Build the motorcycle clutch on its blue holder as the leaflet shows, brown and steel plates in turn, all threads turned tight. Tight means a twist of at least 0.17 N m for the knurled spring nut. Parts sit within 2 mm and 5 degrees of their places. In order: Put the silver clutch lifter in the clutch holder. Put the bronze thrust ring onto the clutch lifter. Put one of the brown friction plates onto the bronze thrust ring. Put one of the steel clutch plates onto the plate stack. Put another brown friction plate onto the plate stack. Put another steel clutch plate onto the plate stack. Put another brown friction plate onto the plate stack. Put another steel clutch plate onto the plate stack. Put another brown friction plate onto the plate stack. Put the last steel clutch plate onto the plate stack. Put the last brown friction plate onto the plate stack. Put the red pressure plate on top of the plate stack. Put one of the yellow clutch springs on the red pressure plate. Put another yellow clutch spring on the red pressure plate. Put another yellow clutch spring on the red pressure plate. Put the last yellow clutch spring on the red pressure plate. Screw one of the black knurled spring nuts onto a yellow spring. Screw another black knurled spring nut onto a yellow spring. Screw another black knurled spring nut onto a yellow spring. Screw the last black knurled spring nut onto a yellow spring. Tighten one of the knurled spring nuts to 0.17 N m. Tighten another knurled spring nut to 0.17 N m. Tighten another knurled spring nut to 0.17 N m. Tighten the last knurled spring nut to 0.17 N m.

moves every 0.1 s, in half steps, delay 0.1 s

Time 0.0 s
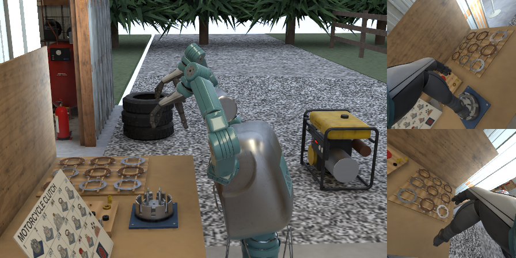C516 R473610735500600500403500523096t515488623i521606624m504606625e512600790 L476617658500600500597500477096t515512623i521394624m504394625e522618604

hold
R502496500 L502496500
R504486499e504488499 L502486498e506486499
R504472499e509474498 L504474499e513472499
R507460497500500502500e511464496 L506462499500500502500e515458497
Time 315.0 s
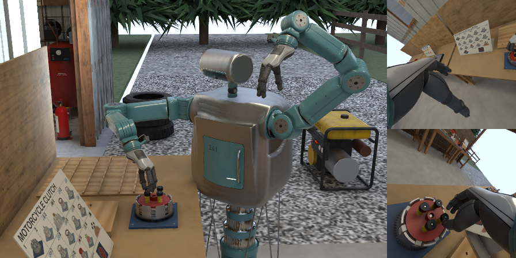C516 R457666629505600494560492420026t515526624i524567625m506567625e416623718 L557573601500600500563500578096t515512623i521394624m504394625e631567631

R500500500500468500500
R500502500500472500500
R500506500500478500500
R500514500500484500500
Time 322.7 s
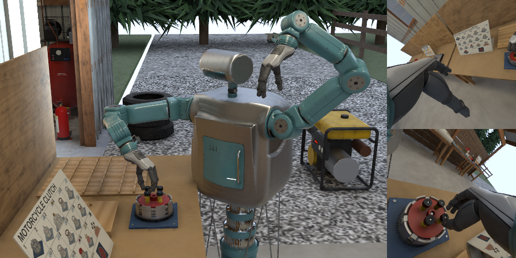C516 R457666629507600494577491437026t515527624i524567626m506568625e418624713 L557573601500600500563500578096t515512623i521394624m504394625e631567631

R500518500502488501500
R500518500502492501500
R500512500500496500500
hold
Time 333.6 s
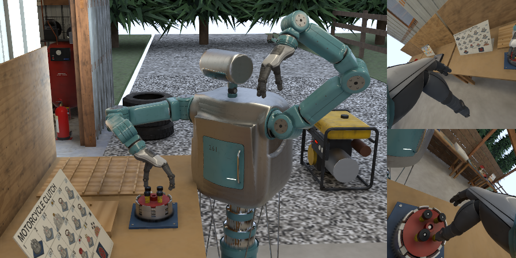C516 R467664629508600496591491460092t515494624i524600626m507600625e421623705 L557573601500600500563500578096t515512623i521394624m504394625e631567631

Rt500496499i500504499
hold
hold
hold
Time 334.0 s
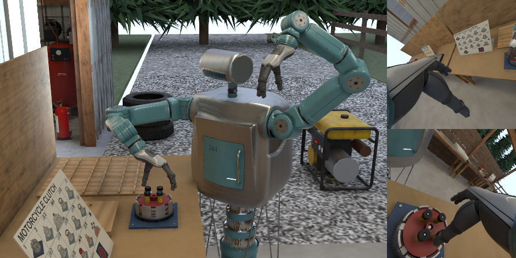C516 R467664629508600496591491460096t515487623i524605624m507606625e421623705 L557573601500600500563500578096t515512623i521394624m504394625e631567631

Rt500503501i500495501m500497500
Rt500508501i500489501m500492500
R500502500t500511501i500486501m500488500
Rt500512501i500488500m500488500
R502502501t500512500i500489500m500488500
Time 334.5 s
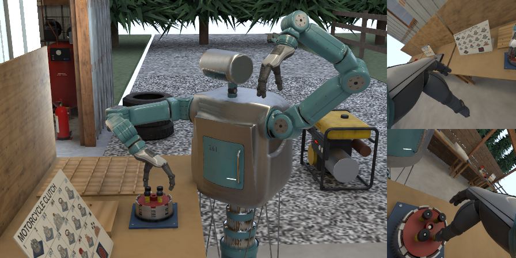C516 R467664629508600496591491460083t515497624i524593626m507597625e421624705 L557573601500600500563500578096t515512623i521394624m504394625e631567631

Rt500512500i500489500m500488500
R502502501502502501500t500511500i500489500m500488500
Rt500511500i500489500m500488500
Rt500511500i500488500m500488500
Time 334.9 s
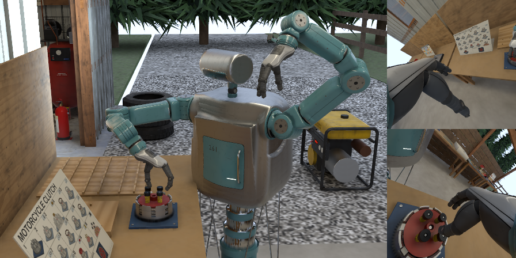C516 R467664629507600496591492459054t515511625i524579626m507582625e421624706 L557573601500600500563500578096t515512623i521394624m504394625e631567631

R500502500t500510500i500494500m500488500
Rt500510500i500494500m500495500
Rt500503500m500495500
R503502499t500504500
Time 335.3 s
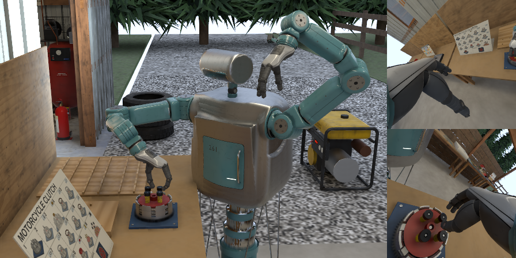C516 R467664629507600496591492459032t515523625i524569626m507570625e421624705 L557573601500600500563500578096t515512623i521394624m504394625e631567631

R503502499500502500500t500502499i500497499
Rt501510498i499495499m499495499
Rt500502500i500499500m500499500
Ri500502500m500501500
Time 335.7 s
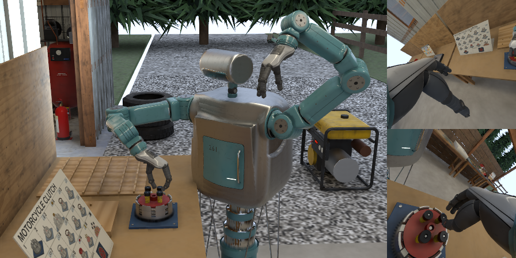C516 R468665629507600496591492458021t516529624i523565625m506565625e421624706 L557573601500600500563500578096t515512623i521394624m504394625e631567631

R502502501
hold
R500502500501502498500
R500502500
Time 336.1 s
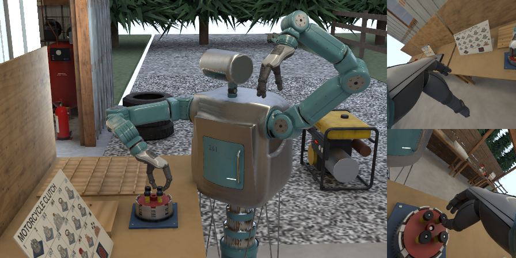C516 R468665629507600496591492458025t515527624i524567625m506567625e421624706 L557573601500600500563500578096t515512623i521394624m504394625e631567631

R500504500
R502512501
R500522500
R500524500
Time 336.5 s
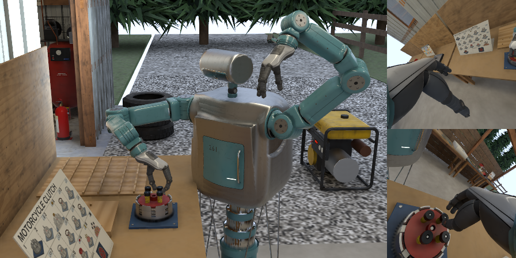C516 R468667629508600497590491458026t515527624i524567625m506567625e420625706 L557573601500600500563500578096t515512623i521394624m504394625e631567631

R500520500e500502500
R500512500
hold
hold
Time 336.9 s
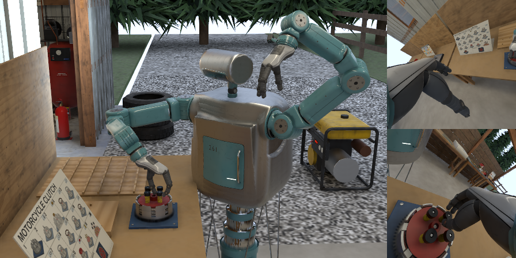C516 R468670629508600497590491458026t515527624i524567625m506567625e421626706 L557573601500600500563500578096t515512623i521394624m504394625e631567631

Rt500503500i500498500m500497500
Rt500505500i500496500m500495500
Rt500505500m500495500
Rt499500500i500496500m500495500
Rt500499500i500496501m500495500
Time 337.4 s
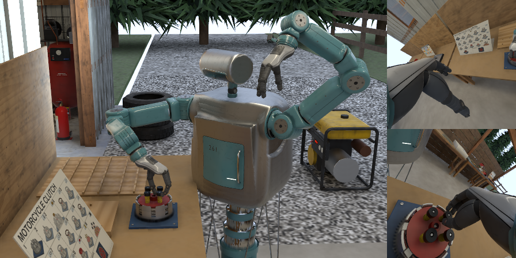C516 R468670629508600497590491458019t515529625i524564625m506563625e421626706 L557573601500600500563500578096t515512623i521394624m504394625e631567631

Rm500500499
Ri500495500m500501500
Ri500493499
Rt500507498i499496498m500497499
Rt501516496i498493497m499493497
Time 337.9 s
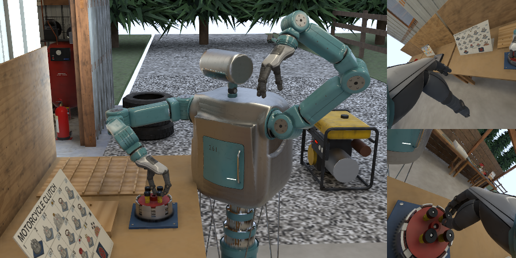C516 R468670629508600497590491458018t515528625i524560626m507563626e421626706 L557573601500600500563500578096t515512623i521394624m504394625e631567631

Rt501518495i498492497m499492497
hold
hold
Ri498491497
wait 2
R500500500500502500500
R500500500500514500500
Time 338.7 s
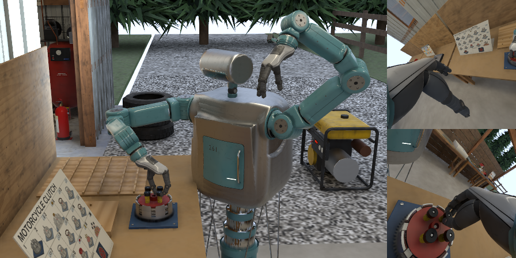C516 R468670629508600497590491457015t515530624i524560626m506560625e421626706 L557573601500600500563500578096t515512623i521394624m504394625e631567631

R500500500500526500500
R500498500500532500500
R500498500500532500500
R500500500500534500500
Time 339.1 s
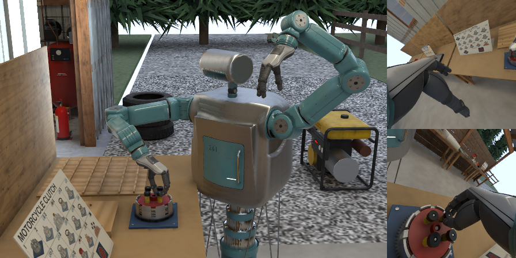C516 R468670629507600496581492442015t513530624i524559626m506561625e419625709 L557573601500600500563500578096t515512623i521394624m504394625e631567631

R500500500498534499500
R500500500498534499500
R498500499500534500500e496478514
R498500499500532500500t505516495m500492497
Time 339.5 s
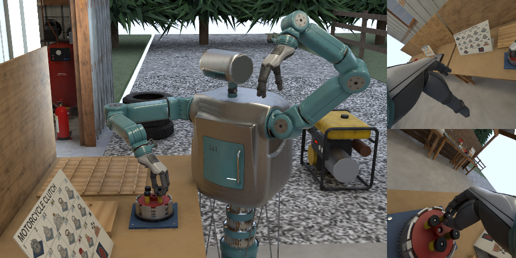C516 R468670629506600493564491424014t512531624i524559625m506561625e417622714 L557573601500600500563500578096t515512623i521394624m504394625e631567631

R498500499500532500500t506516495
R498500499500534500500t506519494i498490496m500491496
R500500500502534501500t507521493i498489496m500490495
R500500500502534501500t507522493m500489495
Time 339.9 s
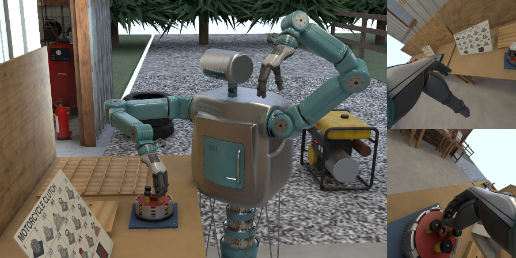C516 R468670629504600492544491411014t513531624i524559625m506561625e417619715 L557573601500600500563500578096t515512623i521394624m504394625e631567631

R500500500500534500500i498489496m499489495
R500500500500526500500
R500500500500516500500
R498500499500512500500
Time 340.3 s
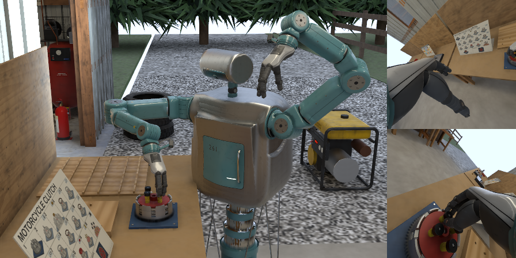C516 R468670629502600492526492404013t512531624i524558625m506561625e417619715 L557573601500600500563500578096t515512623i521394624m504394625e631567631

R498500499500512500500t509522492
R498500499500512500500e499494497
R498498499500512500500
R498498499500508500500
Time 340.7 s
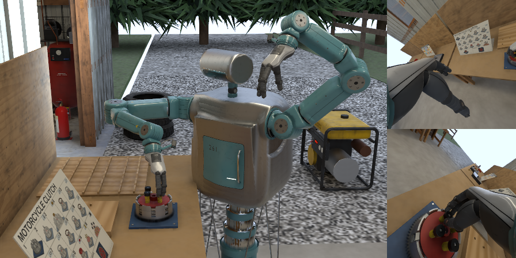C516 R468670629501600492518492402013t512531624i524558625m506561625e417619714 L557573601500600500563500578096t515512623i521394624m504394625e631567631

Rt510522493i497489496
hold
hold
Rt506511497i499494498m500494498
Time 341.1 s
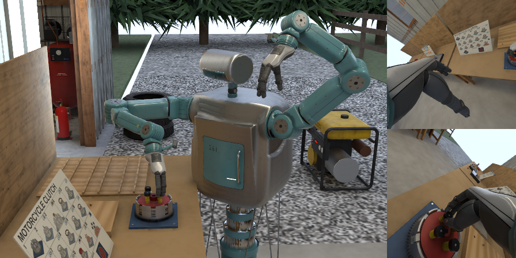C516 R468670629501600492516492402014t512531624i524558625m506561625e417618714 L557573601500600500563500578096t515512623i521394624m504394625e631567631

Rt499500500i501500500m500500501
Rt500499500i500501500m500501500
Rt500499500i500502500m500502500
Rt501499500i499502500m500502499
Rt501498500i500502500m500503500
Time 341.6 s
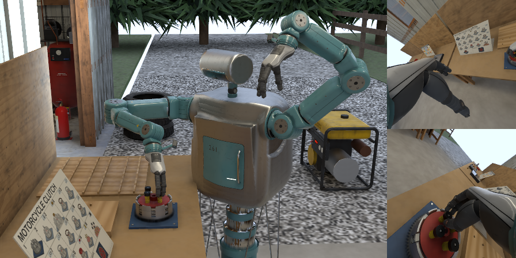C516 R468670629501600492516492402018t511528624i525561626m506563626e417618714 L557573601500600500563500578096t515512623i521394624m504394625e631567631

Rt502496500i500507500m500504500
Rt503497500i499508500
Rt502499500i499505500
Rt502501500i499501500
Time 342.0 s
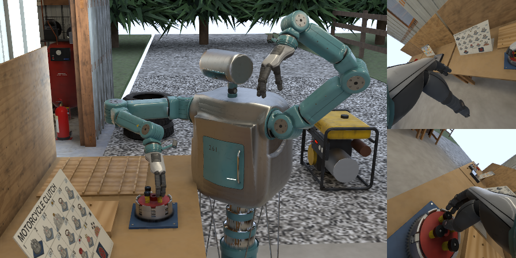C516 R468670629501600492515492402027t514525624i524568626m506567626e417618714 L557573601500600500563500578096t515512623i521394624m504394625e631567631

hold
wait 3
R500492500500494500500
R500484500500486500500
R500482500500482500500
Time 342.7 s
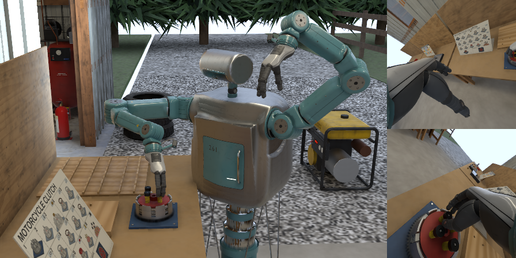C516 R468670629501600492517492402026t515526624i523567626m506567626e417618714 L557573601500600500563500578096t515512623i521394624m504394625e631567631

R499486502500480500500
R500492500501476498500
R500496500501470498500
R500500500500466500500
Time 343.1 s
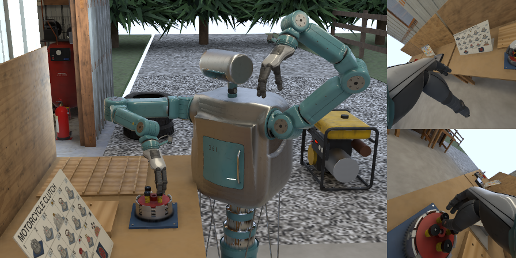C516 R468667629503600492532492405026t515526624i523567626m506567626e417616715 L557573601500600500563500578096t515512623i521394624m504394625e631567631

R498500499500464500500
R498500499500462500500
R500500500500462500500e503506492
R500500500500462500500
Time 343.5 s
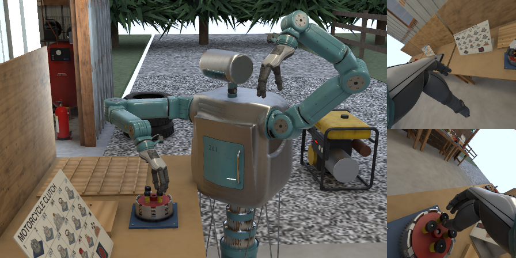C516 R468666629505600493555492417026t515526624i523567626m506567626e417617715 L557573601500600500563500578096t515512623i521394624m504394625e631567631

R500500500500464500500
R500502500500466500500
R500502500500472500500
R500506500500480500500
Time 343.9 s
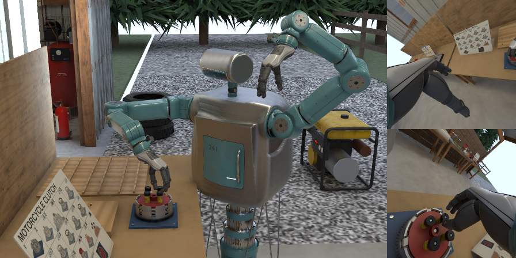C516 R468666629507600495575492434026t515526624i523567626m506567626e418620712 L557573601500600500563500578096t515512623i521394624m504394625e631567631

R500512500500486500500
R500516500499488502500
R500518500500490500500
R500512500500494500500
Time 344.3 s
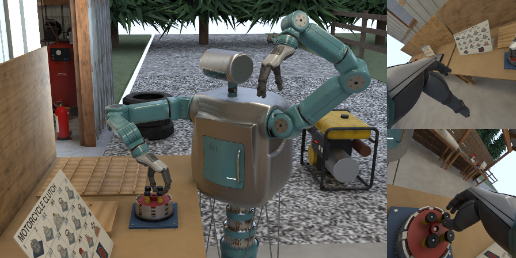C516 R468669629507600495582492444026t515526624i523567626m506567626e419623710 L557573601500600500563500578096t515512623i521394624m504394625e631567631

hold
hold
hold
Rt500505500i500494500m500494500
hold
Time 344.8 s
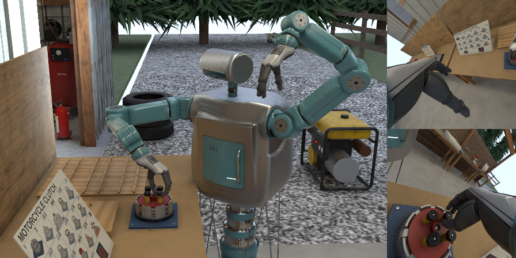C516 R468670629507600496584492446026t515526624i523567626m506567626e419624709 L557573601500600500563500578096t515512623i521394624m504394625e631567631

Rt500505500i500494500m500494500
Rt500499500i500494500m500494500
Rt500499500i500494500m500499500
Rt501508498i500497499m500496498
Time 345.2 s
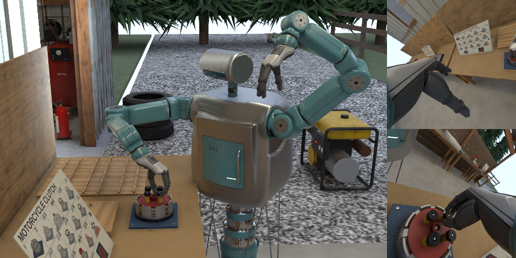C516 R468670629507600495584492446018t515528625i524560626m506561627e419624709 L557573601500600500563500578096t515512623i521394624m504394625e631567631

Rt502521494i499493497m500492496
Rt503530489i498489495m499487494
Rt502523492i498490496m499490495
Rm499489495
hold
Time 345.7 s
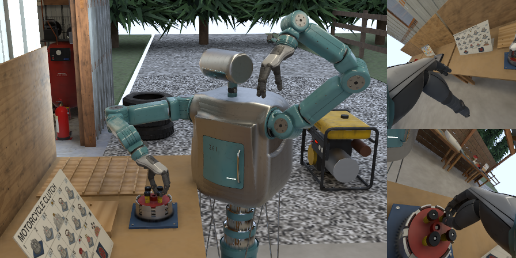C516 R468670629507600496584492446014t515531624i524560625m506560626e419624709 L557573601500600500563500578096t515512623i521394624m504394625e631567631

hold
R501500498500508500500
R501500498500522500500
R500500500500532500500t502523492m500489495e491480521
R500500500500536500500t503526490i497488495m500488494
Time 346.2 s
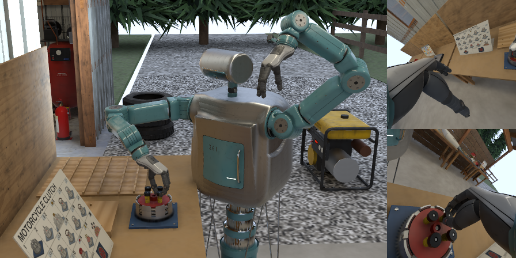C516 R468670629507600495580492440014t515531624i524559625m506560626e419623710 L557573601500600500563500578096t515512623i521394624m504394625e631567631

R500500500500538500500t504521493i498491497m500489495
R498500499500538500500t505523492i498490496m499488494
R499500497500538500500t507525490i498489496m499486493
R499500497498538499500t509528488i497488495m498484492
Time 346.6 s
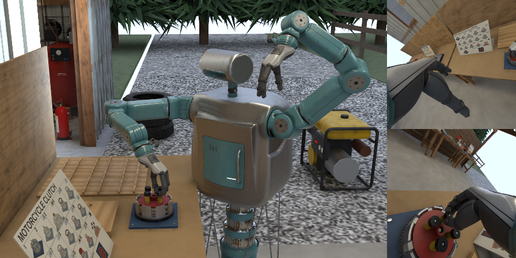C516 R468670630505600494561492421014t511531624i524558625m507562626e417619714 L557573601500600500563500578096t515512623i521394624m504394625e631567631

R498498499498532499500t510530488
R497498498500522500500t512530488m499483492
R497498498500516500500m500483492e501490498
R497498498500514500500
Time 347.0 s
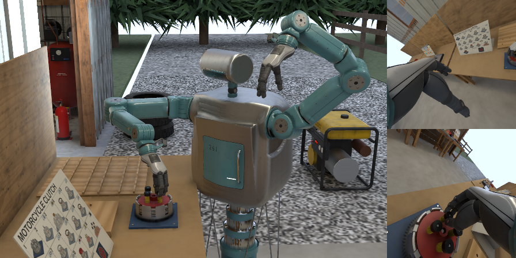C516 R468670630504600493543492410013t509532624i524558625m506561626e417617715 L557573601500600500563500578096t515512623i521394624m504394625e631567631

R498498499500514500500
R498498499499514502500t514530488i497488495
R498498499500514500500
R498500499500512500500
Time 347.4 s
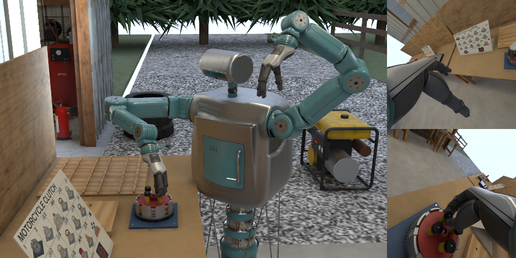C516 R468670629503600492534491407013t509532624i524558625m507562626e417616715 L557573601500600500563500578096t515512623i521394624m504394625e631567631

R498500499500512500500t515530487
R498498499500514500500
R498498499500514500500t516530487
R498498499500514500500
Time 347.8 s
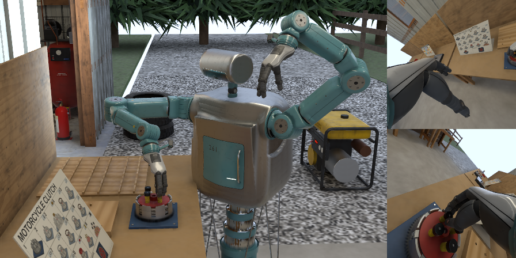C516 R468670629503600492526491404013t509532624i524558625m507562626e417616715 L557573601500600500563500578096t515512623i521394624m504394625e631567631

R497498498500512500500
Rt508529487m498481490
Rt493517492i499491496m499485492
Rt492510496i499490496m500486493
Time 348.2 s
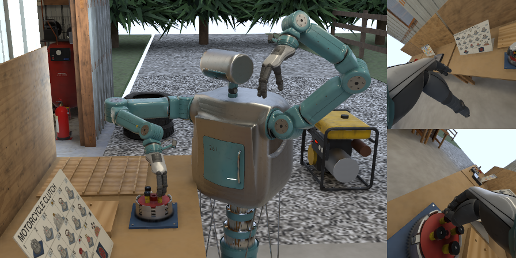C516 R469670628503600491520491402000t527550617i522554623m506558625e417617714 L558573601500600500563500578096t515512623i521394624m504394625e631567631

hold
R499500502500500500500i498489496
Rt492511495i498487495m498485493
hold
